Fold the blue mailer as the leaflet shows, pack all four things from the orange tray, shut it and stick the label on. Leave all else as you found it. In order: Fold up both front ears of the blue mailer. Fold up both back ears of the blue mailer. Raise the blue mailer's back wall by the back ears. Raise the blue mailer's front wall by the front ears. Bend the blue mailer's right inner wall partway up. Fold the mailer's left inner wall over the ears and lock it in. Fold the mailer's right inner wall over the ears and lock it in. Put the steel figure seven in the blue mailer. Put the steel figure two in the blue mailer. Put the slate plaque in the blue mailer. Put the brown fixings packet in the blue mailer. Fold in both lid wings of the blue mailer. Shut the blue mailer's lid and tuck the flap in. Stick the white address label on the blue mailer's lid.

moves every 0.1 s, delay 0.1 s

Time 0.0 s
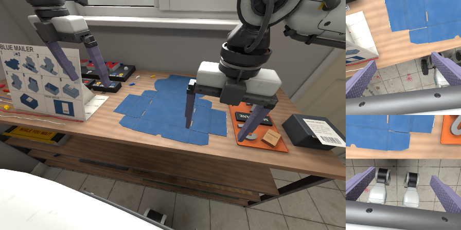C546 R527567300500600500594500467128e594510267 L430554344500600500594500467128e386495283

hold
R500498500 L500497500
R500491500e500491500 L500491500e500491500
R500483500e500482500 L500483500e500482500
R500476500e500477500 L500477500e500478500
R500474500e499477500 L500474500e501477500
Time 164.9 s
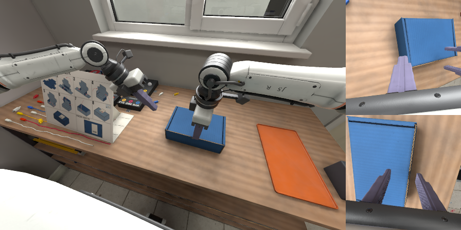C546 R527596322501599517460516410058e595526271 L481586346552585509583453470000e383534299

R543496477500516514500
R543497476500516514500
R543497476500516514500
R544497477500516514496
R544498476500517514500e534509436
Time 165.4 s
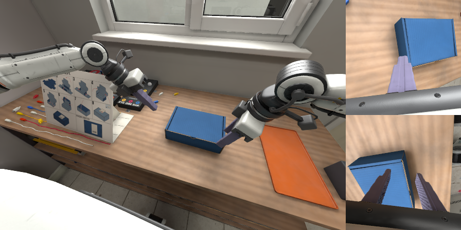C546 R550593309481596522432503426058e622533242 L481586346552585509583453470000e383534299

R544498476500517514495e527506432
R544499476500516514500
R545500477500516514500
R545500477500517514500
R544500476500517514497
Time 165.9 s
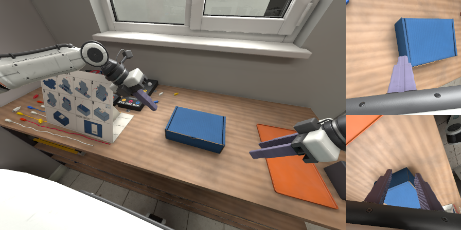C546 R574592296464588532415483451053e631537203 L481586346552585509583453470000e383534299

R544500476500516514500
R545500477500516514500
R545501477500517514500
R544502476500517514497
R544503476500517514500
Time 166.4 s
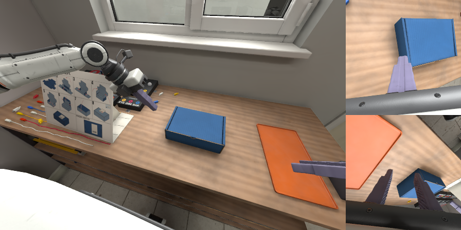C546 R598592283454576546411459479047e625536175 L481586346552585509583453470000e383534299

R545503476500517514500e487500471
R545503476501517514500e488503476
R545502476501516514500
R545503476500517514500
R545505476500517514496
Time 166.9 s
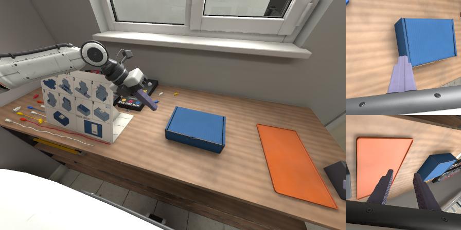C546 R623594269452562563423436504047e618536163 L481586346552585510583453470000e383534299

R545506476500517514500
R545506475500517515495e499505497
R546506475500517515500e500506500
R546505476501518514500 Le501498501
R546506476501518514500e504505508
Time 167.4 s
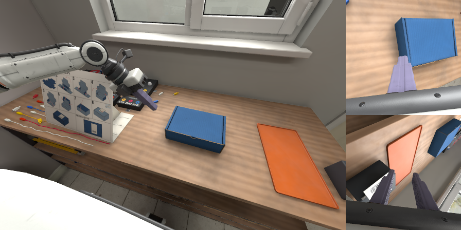C546 R648596255460548578449418525042e618536162 L481586346551585509583453470000e383534299

R543506477500516514500
R527504487500510508500
R510501496500504502500
hold
hold
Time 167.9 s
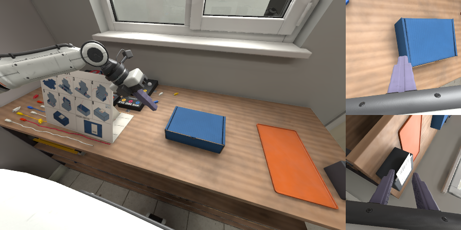C546 R662598247469541586469411532042e620539165 L481586346551585509583453470000e383534299

hold
hold
R496506503504504511497
R494511506508508521500
R496512507509509522500e514504525
R497510507507507518500e513499529
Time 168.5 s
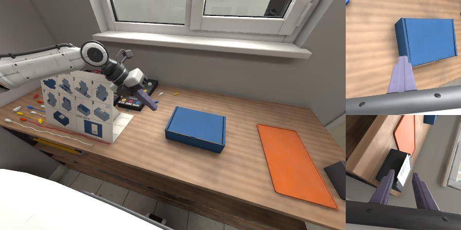C546 R661601249469528591489404526042e623540171 L481586346551585509583453470000e383534299

R497507510504505512500e510499522
R496504515503503506497e505500514
R494504519e503501507
R494503520500501500497e502500503
R496502513
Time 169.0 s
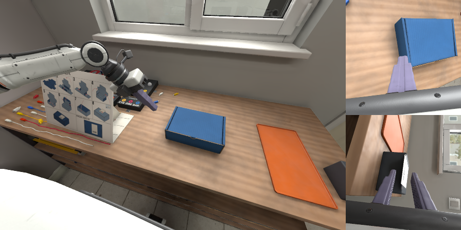C546 R658605256471517594506402519033e626540179 L481587346551585509583453470000e383534299

R499500504500500500497
hold
R500500499500500500497
hold
R500500500500500500497
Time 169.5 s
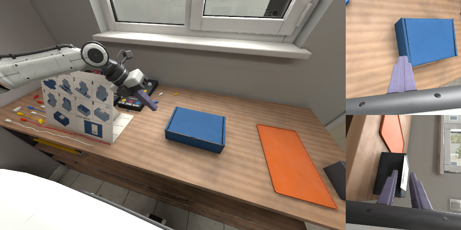C546 R658605258471517594506402520027e626541179 L481587346551585509583453470000e383534299

hold
R500500500500500500497
hold
R500500500500500500497
hold
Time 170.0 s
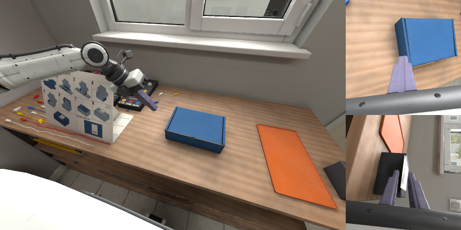C546 R658605258471517594506402520018e626541179 L481587346551585509583453470000e383534299

R500500500500500500497
hold
R500500500500500500497
hold
R500500500500500500497
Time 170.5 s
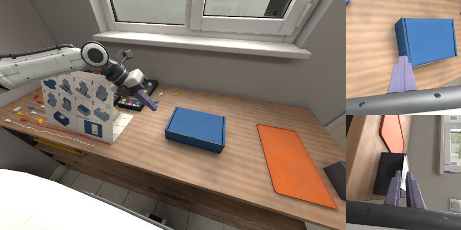C546 R658605259471517594506402520012e626541179 L481587346551585509583453470000e383534299

hold
R500500500500500500497
hold
hold
hold
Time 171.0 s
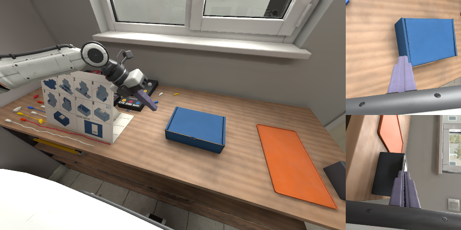C546 R658604259471516594506402518001e626541179 L481587346552585510583453470000e384534299

R499488495
R498473489e486490465
R495467477e482485462 Le500497499
R490471471e481485465 Le500499499
R482480480e480487470
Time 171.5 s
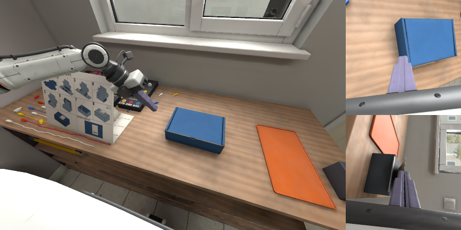C546 R656595252472517594506402520000e619537164 L481588346551585510583453470000e383535299

R474487494e482490475
R465494511e485492481
R459498523
R455500529500500500500
R455500531
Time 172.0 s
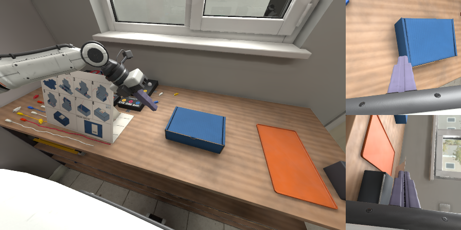C546 R638589255472517594506402520000e611531154 L481587346551585510583453470000e383534299

R455500531500501500500
R455501531
R456501532
R457500534
R457500535
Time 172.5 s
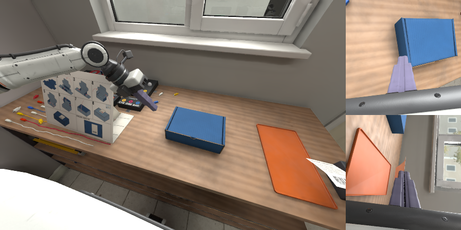C546 R614589273473517595506402520000e611533154 L481587346551585509583453470000e383534299

R458501535e510521511 Le499500500
R460500537500501500500
R463499536
R472501526e511519518
R482501516e508511515
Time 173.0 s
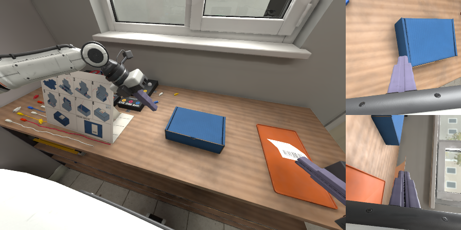C546 R593589293473517595506402519000e617546162 L481587346551585510583453470000e383534299

R487501512e507507513
R487499512e511497517
R487500512e515488524
R487501512e515487527
R483500515e516487536
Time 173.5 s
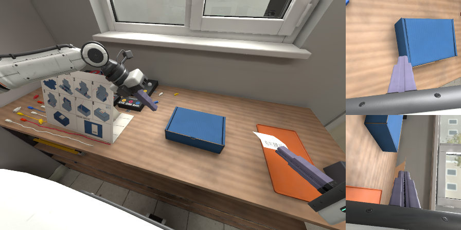C546 R585590300473517595506402520000e624544173 L481587346551585510583453470000e383534299

R477499520e518484549
R472502523500501500500e515486558
R465501525e511494564 Le500502501
R458501526e505503568 Le500501501
R453501525500501500500e498511569
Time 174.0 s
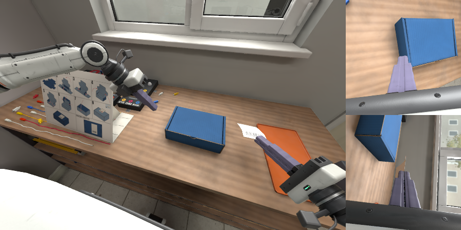C546 R569589312474517595506402519000e631538205 L481586346551585510583453470000e383534299

R450501523e492518565 L501501500499500501500
R450501522499501500500 L518503502499500505500
R451501522 L539506504498501511500
R455501521 L551508505498502514500e562485545
R460502518 L552508505498502514500
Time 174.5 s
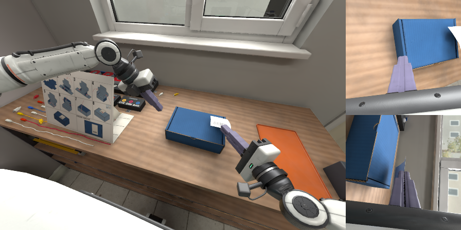C546 R543590325475518595507402520000e622547240 L492589347542591507588462470000e400531312

R471504512 L550507505498501514500
R483508506 L551508505498501514500
R493515501 L552508505498502514500
R497522497 L552508505498502514500
R498524495501500500500 L548508504499502513500
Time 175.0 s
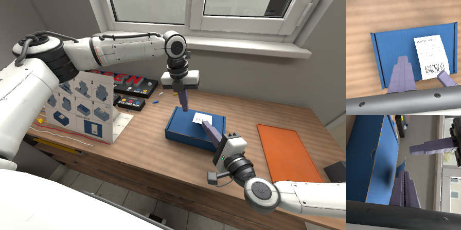C546 R532595329475518595507402520000e615554250 L520593350516599502594486469000e444527323

R498522494 L542509503499501511500e577500488
R499514496 L529515502500501508500
L517521502501501504500
L507517502
L502506501500500500500
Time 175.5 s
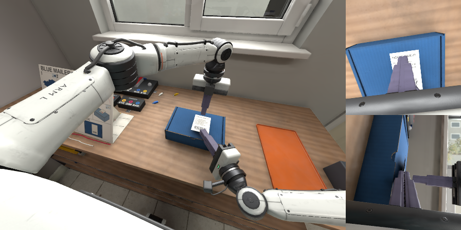C546 R531603328475517596507402519000e613559250 L536600350500600500594500467000e469530317

hold
hold
L500508501
R500500500500500500508 L500515501
R500499500499500500500 L500515500
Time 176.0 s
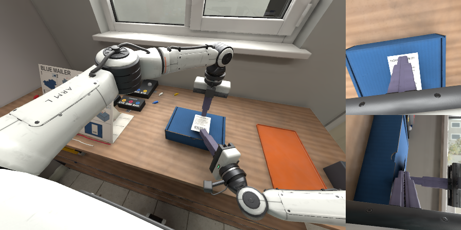C546 R531603328475517595507402519000e614559250 L537604351499600500594500467000e470533317

R500497500498500501500 L500510500
R500497500498500501500
R501499498
R502497490498500500500
R503495482497499500500
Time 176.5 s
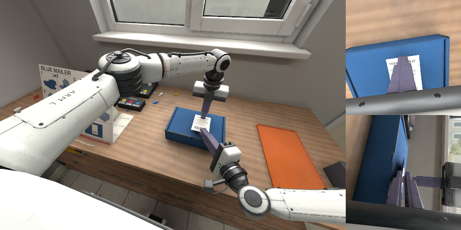C546 R531602327475519595507403521007e615557249 L537606351500600500594500467000e470534317

R498496479498497497500
R491499481499495493500
R487501483499494491500
R487504485499494492500
R490509490498496494500
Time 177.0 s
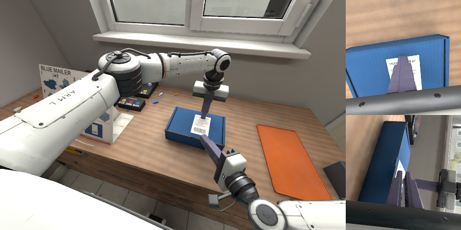C546 R527601316470525592496403525007e616554249 L537606351500600500594500467000e470534317

R493515495497498496500
R494522498495499497500
R495525501494500498500
R496520506494500498500
R498513509495500498500 L499504498
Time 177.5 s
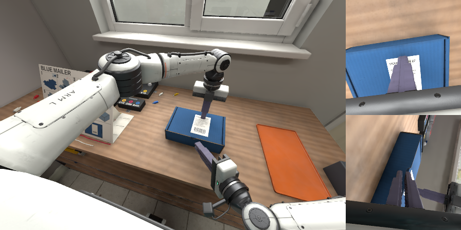C546 R524610314469533589489406531007e613556252 L537606351500600500594500467000e470534317

R500506507 L496504488
L492505476
L489505469e476495507
L489505467e481495505
L489505468
